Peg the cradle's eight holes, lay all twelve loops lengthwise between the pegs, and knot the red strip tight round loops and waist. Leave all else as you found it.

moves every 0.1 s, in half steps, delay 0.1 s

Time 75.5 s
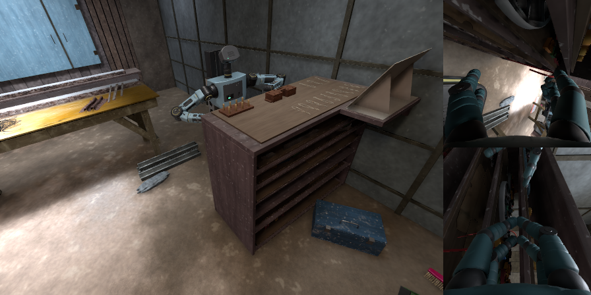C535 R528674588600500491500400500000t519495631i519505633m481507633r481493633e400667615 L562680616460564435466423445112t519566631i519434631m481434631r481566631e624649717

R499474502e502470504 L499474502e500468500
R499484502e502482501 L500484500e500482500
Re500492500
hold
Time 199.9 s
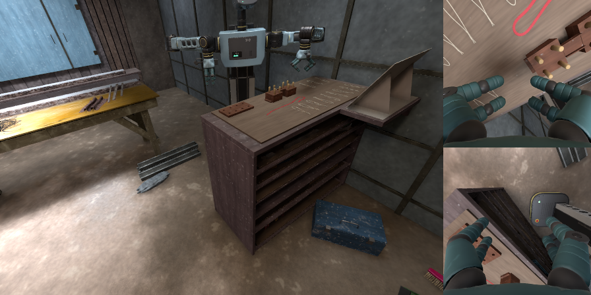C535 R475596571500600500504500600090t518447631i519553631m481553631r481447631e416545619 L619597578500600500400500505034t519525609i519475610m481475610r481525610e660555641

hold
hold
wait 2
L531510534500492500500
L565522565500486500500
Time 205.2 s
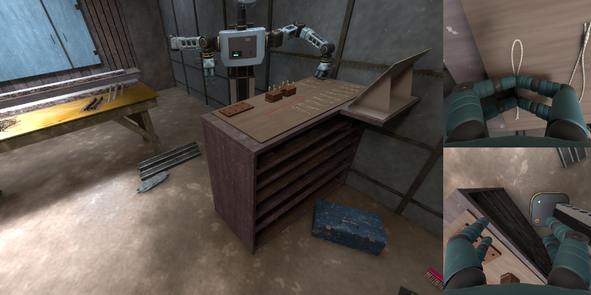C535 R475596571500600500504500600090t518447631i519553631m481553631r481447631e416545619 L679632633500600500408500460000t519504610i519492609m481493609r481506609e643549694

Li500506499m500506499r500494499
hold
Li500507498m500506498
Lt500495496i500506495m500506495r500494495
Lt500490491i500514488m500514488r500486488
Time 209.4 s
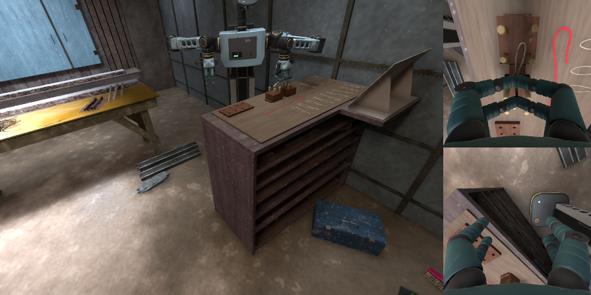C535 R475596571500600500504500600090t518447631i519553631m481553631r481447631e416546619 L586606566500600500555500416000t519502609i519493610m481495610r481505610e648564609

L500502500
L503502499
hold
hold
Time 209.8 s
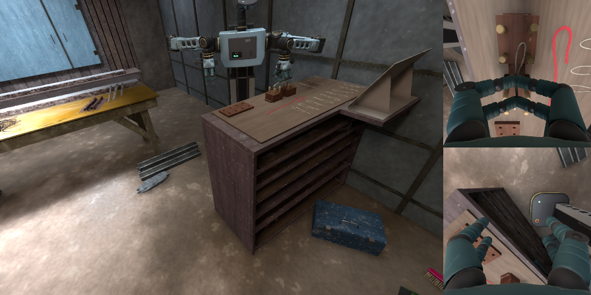C535 R475596571500600500504500600090t518447631i519553631m481553631r481447631e416546619 L586607565500600500555500416000t519502609i519493610m481495610r481505610e648564609

hold
L501514503
L502528504
L504538505
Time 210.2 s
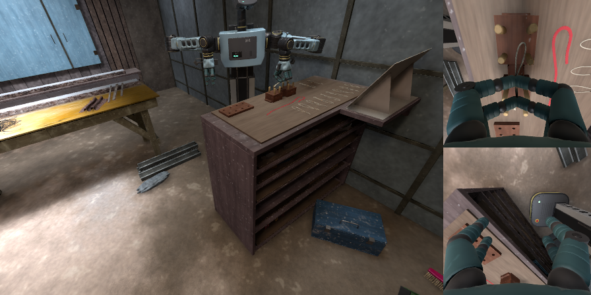C535 R475596571500600500504500600090t518447631i519553631m481553631r481447631e416546619 L586608565500600500555500416000t519502609i519493610m481495610r481505610e648565609

L504540505
L502540504
L502538504i500521479m500520479r500480479
L502526504t500494492i500513487m500512487r500488487
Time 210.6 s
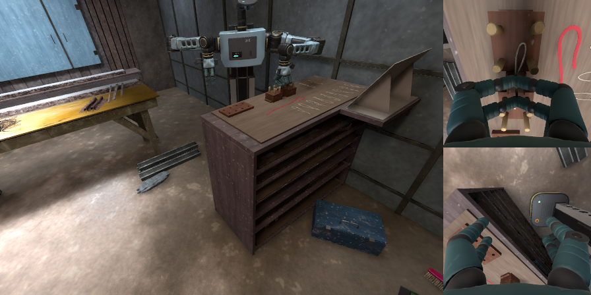C535 R475596571500600500504500600090t518447631i519553631m481553631r481447631e416546619 L587615566500600500555500416000t519502609i519493610m481495610r481505610e649567610

Lt500510498i500496496m500495496r500505496
L501502503t500520500i500483500m500481500r500519500
Li500481501m500480501r500521501
L499500502t500514501i500485502r500516502
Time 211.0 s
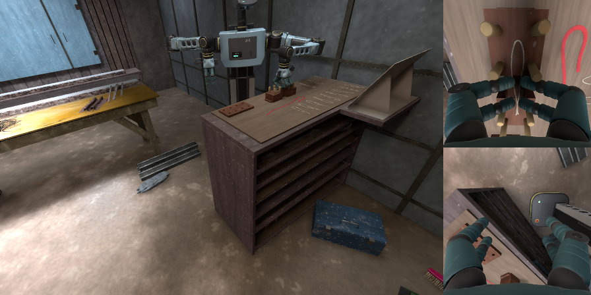C535 R475596571500600500504500600090t518447631i519553631m481553631r481447631e416546619 L587618566500600500555500416014t519516609i519485608m481486608r481514608e649567611

Lt500506501i500493501
hold
Lm500499500
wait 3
L501496503
L501482503
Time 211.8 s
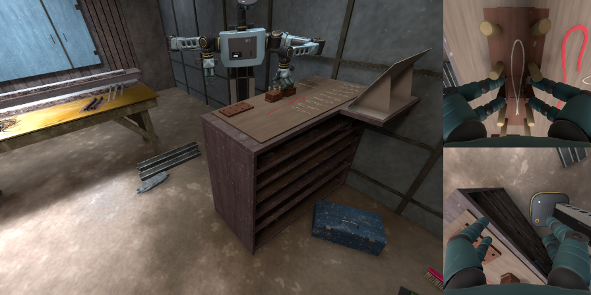C535 R475596571500600500504500600090t518447631i519553631m481553631r481447631e416546619 L587618566500600500555500416034t519525610i519475610m481475609r481525610e649568611

L501464503
L499452502
L506448506500504500500
L533456526500520500500
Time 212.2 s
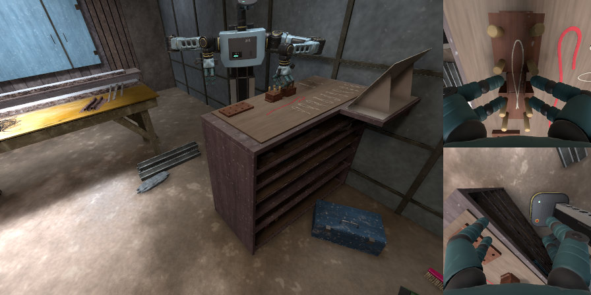C535 R475596571500600500504500600090t518447631i519553631m481553631r481447631e416546619 L587613566500600500555500416034t519525610i519475610m481475609r481525610e649566611

L568466550500538500500
L593476570501550498500
L602482579501554498500
L605492581501560498500
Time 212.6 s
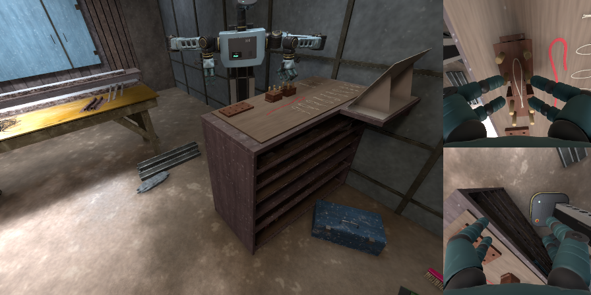C535 R475596571500600500504500600090t518447631i519553631m481553631r481447631e416546619 L596607572500600499539500408034t519525610i519475610m481475609r481525610e655562621

L605504581501564498500
L606516583501566498500
L607522585501566498500
L607524584501566498500
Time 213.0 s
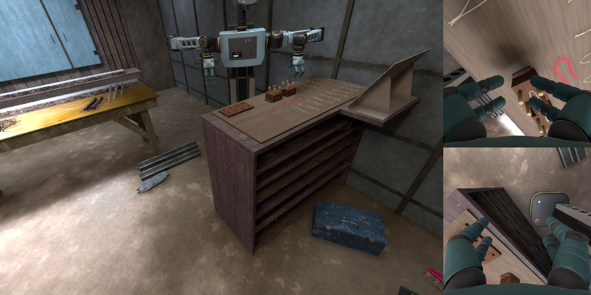C535 R475596571500600500504500600090t518447631i519553631m481553631r481447631e416546619 L615607586500600499502499400034t519525610i519475610m481475609r481525610e660552648

L607524584500568500500e459458640
L607524584500568500500e450468627
L606526586501568498500e447478611
L606526586501568498500e445480595
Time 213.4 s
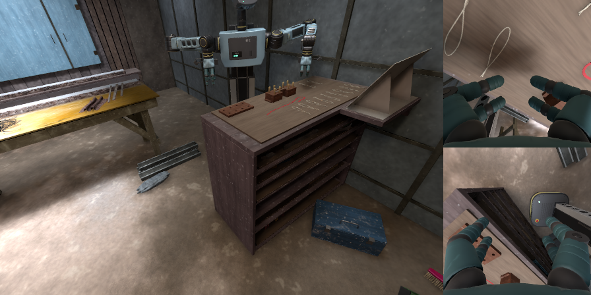C535 R475596571500600500504500600090t518447631i519553631m481553631r481447631e416545619 L634611601499600499463499407034t519525610i519475610m481475609r481525610e654544674

L605526585501568498500e447486580
L606524583501568498500e452492564
L601524580501566498500e461496546
L571516557501546498500e476498527
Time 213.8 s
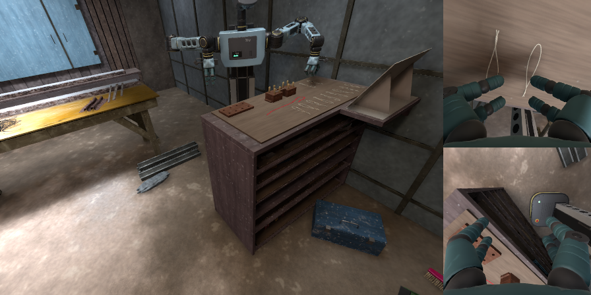C535 R475596571500600500504500600090t518447631i519553631m481553631r481447631e416545619 L652616615499600500429499430034t519525610i519475610m481475609r481525610e645542689

L536508530e489500514
hold
hold
hold
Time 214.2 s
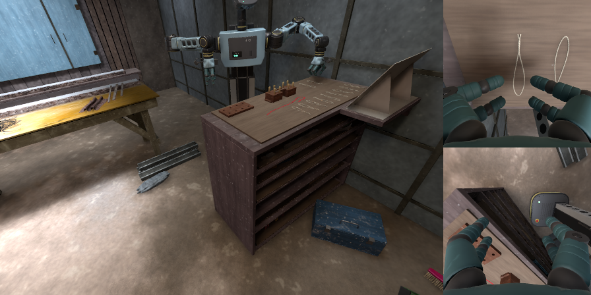C535 R475596571500600500504500600090t518447631i519553631m481553631r481447631e416545619 L662618622499600500416499445034t519525610i519475610m481475609r481525610e641542693

hold
hold
L500518496
L501538491
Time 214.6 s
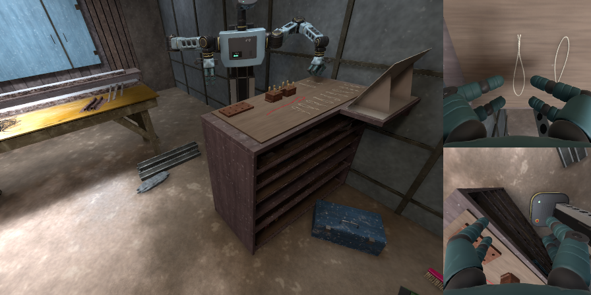C535 R475596571500600500504500600090t518447631i519553631m481553631r481447631e416545619 L662618622500600500416500445034t519525610i519475610m481475609r481525610e641542693

L501554487
L502554489
L502550494
L500544500t500497499i500504499m500505499r500496499
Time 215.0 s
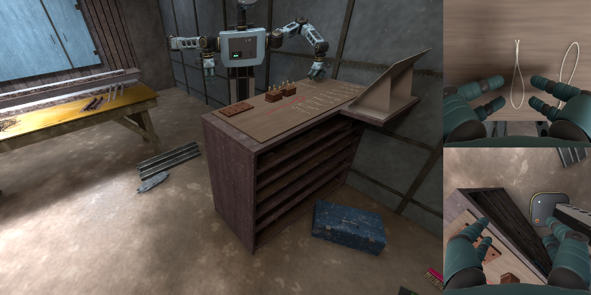C535 R475596571500600500504500600090t518447631i519553631m481553631r481447631e416545619 L662627620499600501416500445034t519525610i519475610m481475609r481525610e645543689

L499528502498502499500e507508493
L498514503t500496500i500504500m500505500r500495500e502508501
Lt500495500i500505500m500505500r500495500
Lt500495500i500505500m500505500r500495500
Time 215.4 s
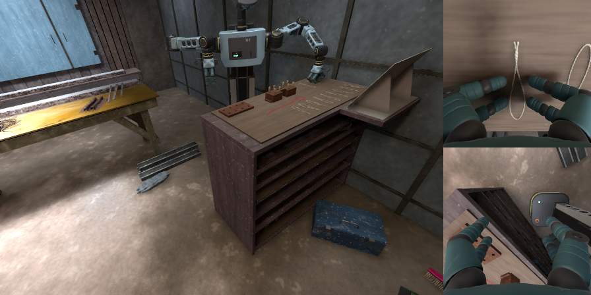C535 R475596571500600500504500600090t518447631i519553631m481553631r481447631e416545619 L662632620500600500416500446026t519521609i519479609m481480609r481521609e647544687

Lt500495500i500505500m500505500r500495500
Lt500495500i500505500m500504500r500495500
Lt500496501i500504501m500504501r500496501
Lt500496501i500504501m500504501r500496501
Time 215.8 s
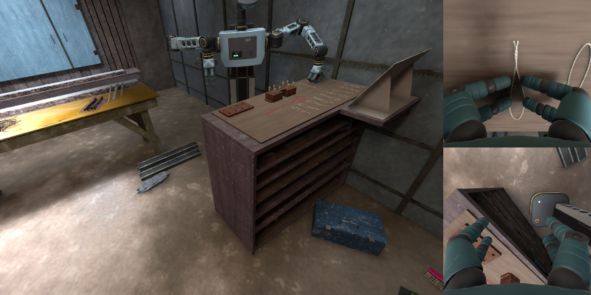C535 R475596571500600500504500600090t518447631i519553631m481553631r481447631e416545619 L662632620500600500416500446013t519515608i519485608m481485608r481515608e647544687

Lt500496501i500504501m500504501r500496501
Lt500495500i500505500m500505500r500495500
Lt500495500i500505500m500505500r500495500
Lt500495500i500505500m500505500r500495500
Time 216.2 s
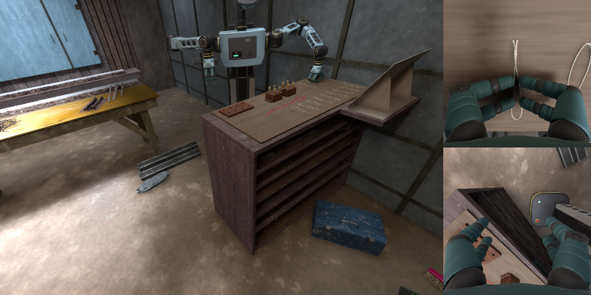C535 R475596571500600500504500600090t518447631i519553631m481553631r481447631e416545619 L662632620500600500416500446003t519509609i519490609m481490609r481510609e647544687

Lt500496501i500504501m500504501r500496501
Lt500496501i500504501m500504501r500496501
Lt500495500i500505500m500505500r500495500
Lt500495500m500505500r500495500
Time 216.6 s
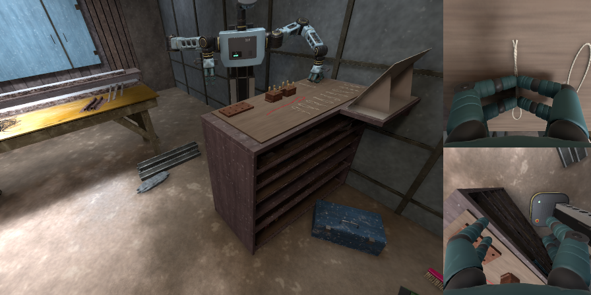C535 R475596571500600500504500600090t518447631i519553631m481553631r481447631e416545619 L662632620500600500416500446000t519505610i519493610m481494610r481507610e647544687

Li500506499m500506499r500494499
hold
Lt500496498i500507498
Lt500495496i500507495m500507495r500493495
Lt500490490i500514487m500514487r500486487
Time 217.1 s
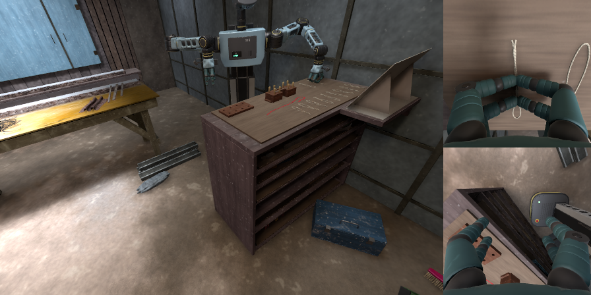C535 R475596571500600500504500600090t518447631i519553631m481553631r481447631e416545619 L662631620500600500416500446000t519504611i519493611m481495611r481506611e647544687

Lt500485485i500520478m500520478r500480478
Lt500485484i500521477m500521477r500479477
Lt500485486i500521479m500520479r500479479
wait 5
L497498501
L497468498
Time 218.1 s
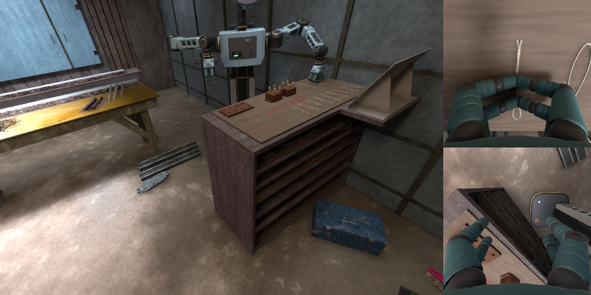C535 R475596571500600500504500600090t518447631i519553631m481553631r481447631e416545619 L662632620500600500416500446000t519503609i519494609m481496609r481505609e647544687

L488434493500496500500
L463418476500474500500
L433426456500450500500e509498486
L407440437500428500500e526506467
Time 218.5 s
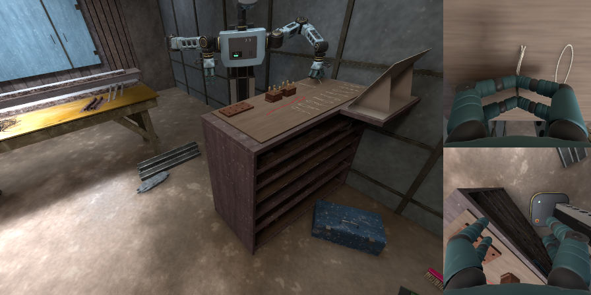C535 R475596571500600500504500600090t518447631i519553631m481553631r481447631e416545619 L660623618500600500418500442000t519503609i519494610m481496609r481505609e645542689

L392448424500418500500e540512440
L384452417500414500500e550516421
L381454418499412502500
L380454417499412502500
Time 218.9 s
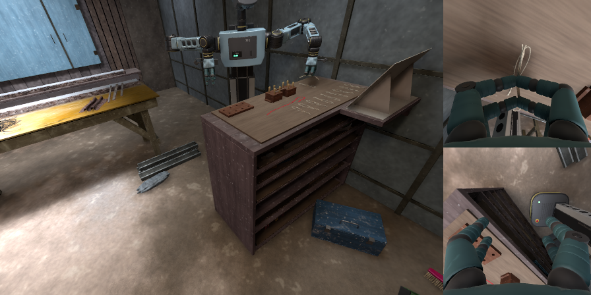C535 R475596571500600500504500600090t518447631i519553631m481553631r481447631e416545619 L643614606501600500452501412000t519503609i519494610m481496609r481505609e651544680

L380454417499412502500
L380460417499414502500
L381468418499418502500
L387482424499434502500
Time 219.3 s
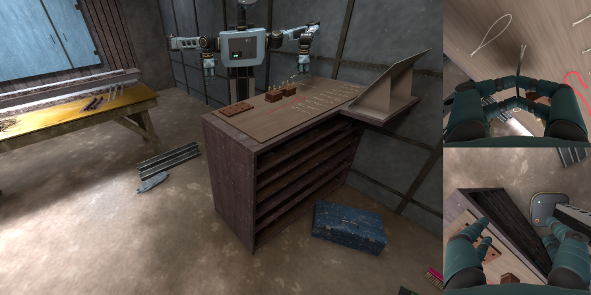C535 R475596571500600500504500600090t518447631i519553631m481553631r481447631e416545619 L623606591501600500503500400000t519503609i519494610m481496609r481505609e659549658

L394494428499450502500
L401504433499462502500
L402510434499466502500e461544371
L402514434499466502500e448534377
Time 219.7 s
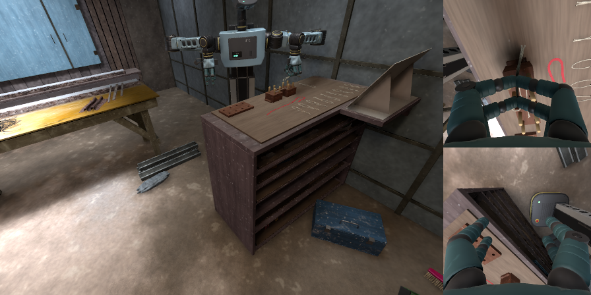C535 R475596571500600500504500600090t518447631i519553631m481553631r481447631e416545619 L604604578501600501537500407000t519503609i519494610m481496609r481505609e658559630

L409514438497468501500
L435510457497478501500
hold
L492500497
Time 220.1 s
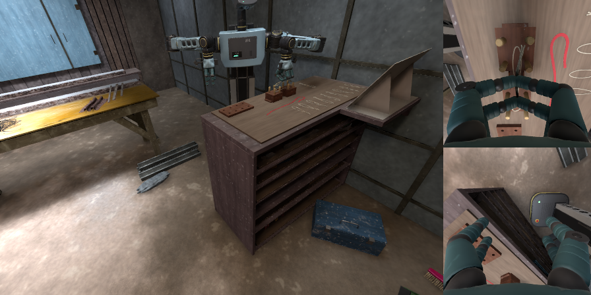C535 R475596571500600500504500600090t518447631i519553631m481553631r481447631e416545619 L588607566500600501553500415000t519503609i519494610m481496609r481505609e649564611

hold
hold
hold
hold
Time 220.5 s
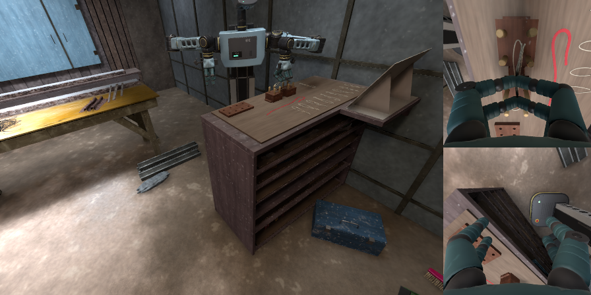C535 R475596571500600500504500600090t518447631i519553631m481553631r481447631e416545619 L587607566500600500554500416000t519503609i519494610m481496609r481505609e649565610

L499512502
L499526502
L497538501
L497542501
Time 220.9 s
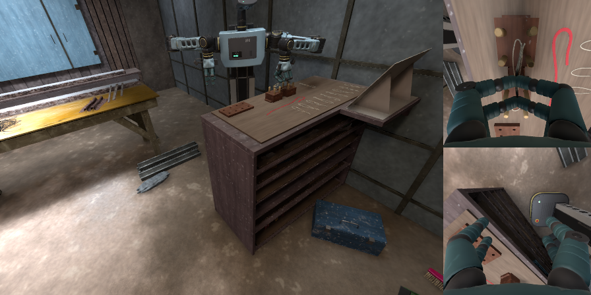C535 R475596571500600500504500600090t518447631i519553631m481553631r481447631e416545619 L587609566500600500554500416000t519503609i519494610m481496609r481505609e649565610

L497542501
L497538501t500486486r500480479
L499526502t500494492i500513487m500512487r500488487
Lt500509499i500496497m500494497r500505497
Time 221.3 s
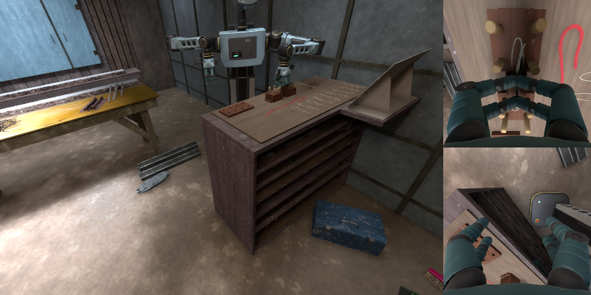C535 R475596571500600500504500600090t518447631i519553631m481553631r481447631e416545619 L587616565500600500554500416000t519503609i519494610m481496609r481505609e648567610

Lt500520500i500482500m500481500r500519500
Li500480501m500479501r500520501
Lt500514501m500484502
Li500493501m500493501
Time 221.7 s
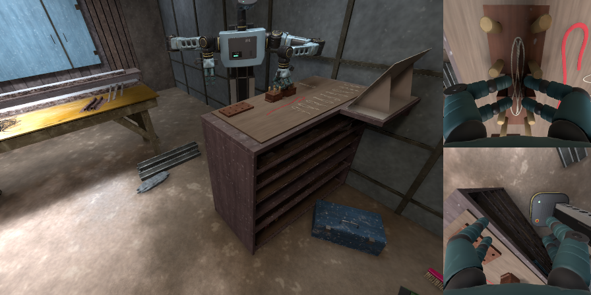C535 R475596571500600500504500600090t518447631i519553631m481553631r481447631e416545619 L587618566500600500554500416021t519519609i519482609m481482609r481518609e648568610

hold
Lm500499500r500501500
hold
L499496502
L499482502
L499464502
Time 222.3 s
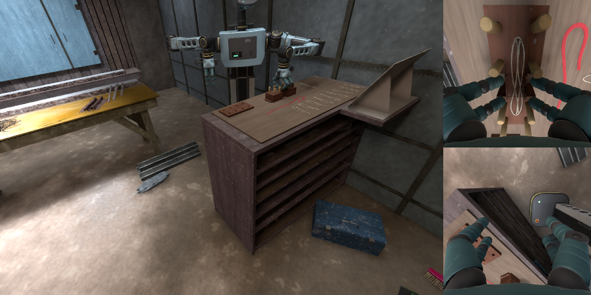C535 R475596571500600500504500600090t518447631i519553631m481553631r481447631e416545619 L587618565500600500554500416034t519525609i519475610m481475610r481525609e648568610

L501452503
L507450507500504500500
L537456531500522500500
L573466556500542500500
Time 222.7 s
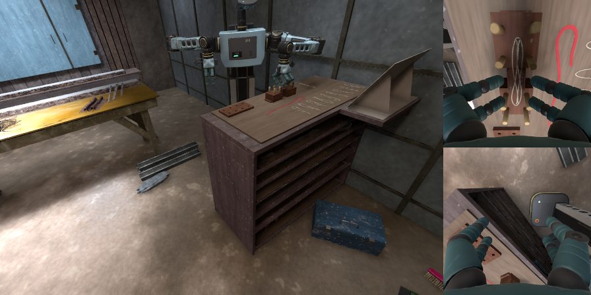C535 R475596571500600500504500600090t518447631i519553631m481553631r481447631e416545619 L587611566500600500554500416034t519525609i519475610m481474610r481525609e648566610

L600476577500556500500
L611486587501564498500
L610502591501572498500
L609516590501582498500
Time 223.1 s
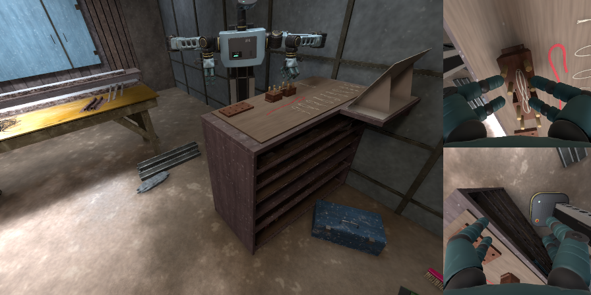C535 R475596571500600500504500600090t518447631i519553631m481553631r481447631e415545619 L601606577500600499528499404034t519525609i519475610m481475610r481525609e658559628

L607528589501588498500
L607534589501590498500e481440658
L606536591501592498500e465450648
L606536591501592498500e453458634
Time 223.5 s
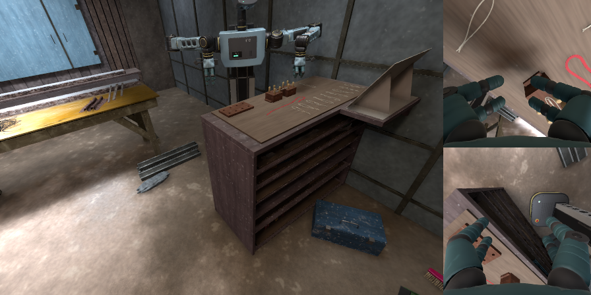C535 R475596571500600500504500600090t518447631i519553631m481553631r481447631e416545619 L620610592500600499477499403034t519525609i519475610m481475610r481525609e659548658

L604536590501592498500e447466618
L600534585501586498500
L569524560501562498500
L535512531
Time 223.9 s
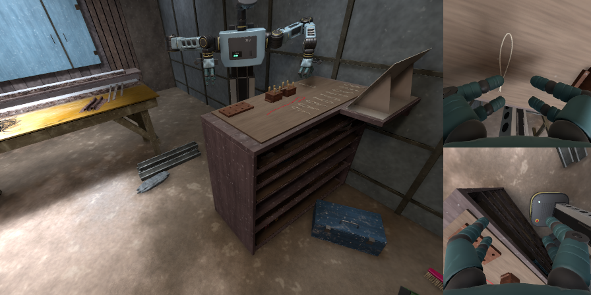C535 R475596571500600500504500600090t518447631i519553631m481553631r481447631e416545619 L639617607500600500430499429034t519525609i519475610m481475610r481525609e651541680

hold
hold
L499498502
L499502502
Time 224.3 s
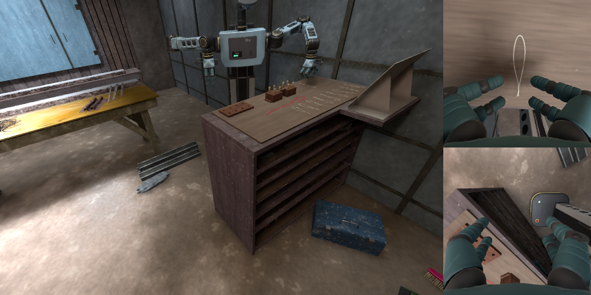C535 R475596571500600500504500600090t518447631i519553631m481553631r481447631e416545619 L643618611500600500421500439034t519525609i519475610m481475610r481525609e648540684

L501518498
L503538492
L504552490500502500500
L504554490
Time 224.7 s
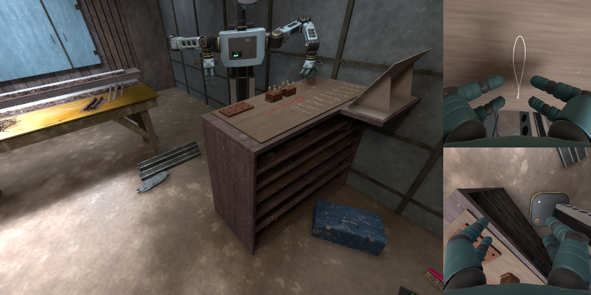C535 R475596571500600500504500600090t518447631i519553631m481553631r481447631e416545619 L644621610500600500421500439034t519525609i519475610m481475610r481525609e649540682

L503550495
L500544500t500495499i500504499m500504499r500495499
L499528502
Lt500495500m500504500r500495500e503508499
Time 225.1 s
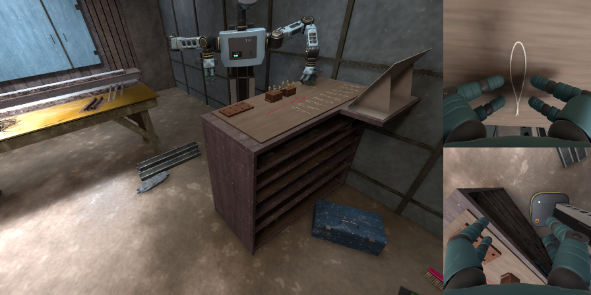C535 R475596571500600500504500600090t518447631i519553631m481553631r481447631e416545619 L644631609500600501420500440033t519524609i519475610m481475610r481525609e652541677

L499504502t500495500i500505500m500505500r500495500
Lt500495500m500505500r500495500
Lt500495500i500505500m500505500r500495500
Lt500496501i500504501m500504501r500496501
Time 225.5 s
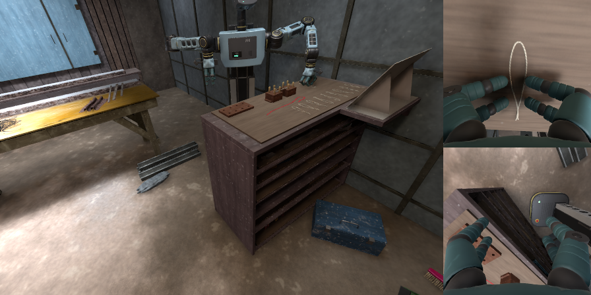C535 R475596571500600500504500600090t518447631i519553631m481553631r481447631e416546619 L644632609500600500420500440020t519517609i519481609m481481609r481518608e653542676

Lt500496501i500504501m500504501r500496501
Lt500496501i500504501m500504501r500496501
Lt500495500i500505500m500505500r500495500
Lt500495500i500505500m500505500r500495500
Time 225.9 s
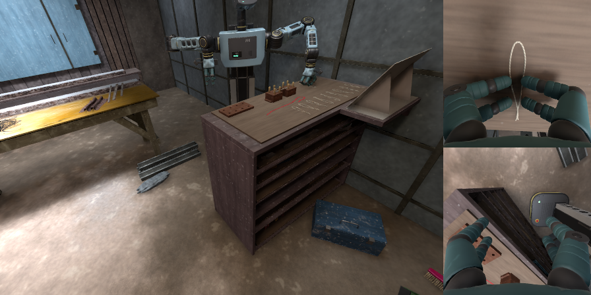C535 R475596571500600500504500600090t518447631i519553631m481553631r481447631e416546619 L644632609500600500420500440010t519512609i519486609m481486609r481513609e653542676

Lt500495500i500505500m500505500r500495500
Lt500496501i500504501m500504501r500496501
Lt500496501i500504501m500504501r500496501
Lt500496501i500504501m500504501r500496501
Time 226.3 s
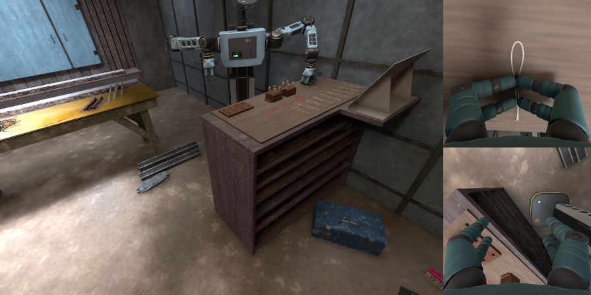C535 R475596571500600500504500600090t518447631i519553631m481553631r481447631e416546619 L644632609500600500420500440000t519506608i519491608m481491608r481507608e653542676

Lt500495500i500505500m500505500r500495500
Li500505500m500505500r500495500
Li500506499m500506499r500494499
Lr500495499
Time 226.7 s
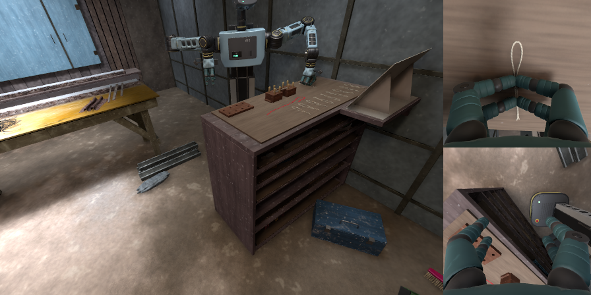C535 R475596571500600500504500600090t518447631i519553631m481553631r481447631e416545619 L644632609501600500420500440000t519503610i519492610m481493610r481505610e653542677

Li500507498m500506498
Lt500493494i500510492m500509492r500491492
Lt500488489i500517484m500516484r500483484
Lt500485484i500521477m500521477r500479477
hold
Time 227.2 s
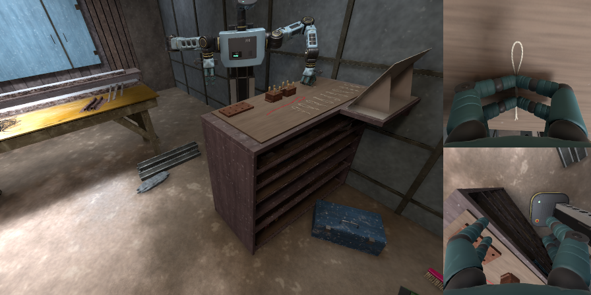C535 R475596571500600500504500600090t518447631i519553631m481553631r481447631e416546619 L644632609500600500420500440000t519503610i519493610m481495610r481504610e653542677

Lt500486486i500520479m500520479
Lr500480479
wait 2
L499498502
L497468501
L490436496500496500500
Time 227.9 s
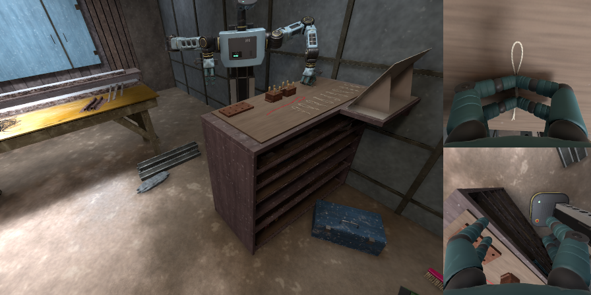C535 R475596571500600500504500600090t518447631i519553631m481553631r481447631e416546619 L644632609500600500420500440000t519503609i519493609m481495609r481504609e653542676

L476420485500476500500
L456424472500454500500
L440438457499432502500e521518463
L427446447499422502500e531526444
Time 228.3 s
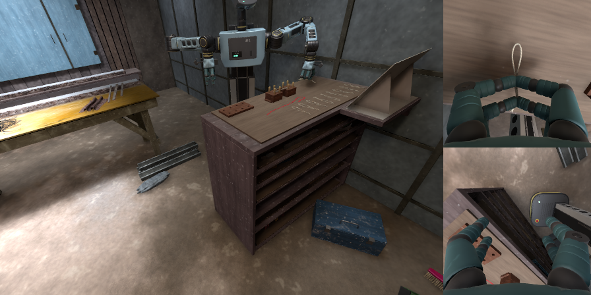C535 R475596571500600500504500600090t518447631i519553631m481553631r481447631e416545619 L640619605500600500431500427000t519503609i519493609m481495609r481504609e652541678

L422452444500416500500
L420452443500414500500
L419454444500414500500
L419456444499414502500
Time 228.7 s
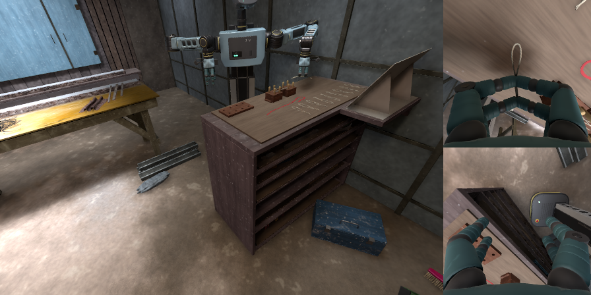C535 R475596571500600500504500600090t518447631i519553631m481553631r481447631e416545619 L626611595501600500475500403000t519503609i519493609m481495609r481504609e657546666

L419464441499418502500
L417472440499424502500
L414484438499440502500
L410494436499454502500
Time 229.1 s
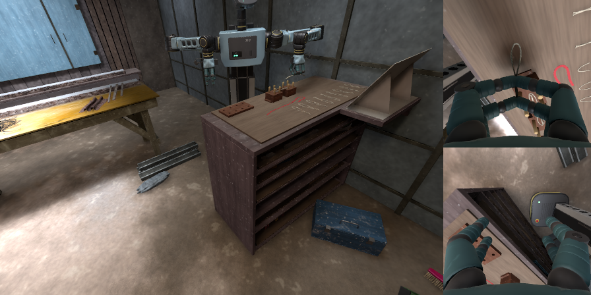C535 R475596571500600500504500600090t518447631i519553631m481553631r481447631e416545619 L612604585500600500523500403000t519503609i519493609m481495609r481504609e660552647

L409502435500464500500
L407508434500468500500
L407512434500468500500
L412514437497470501500e441528394
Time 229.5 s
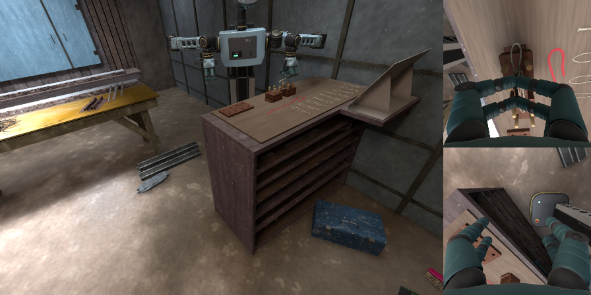C535 R475596571500600500504500600090t518447631i519553631m481553631r481447631e416545619 L596605573501600501544501410000t519503609i519493609m481495609r481504609e656561623

L438510456497480501500e457514430
Le478504467
hold
hold
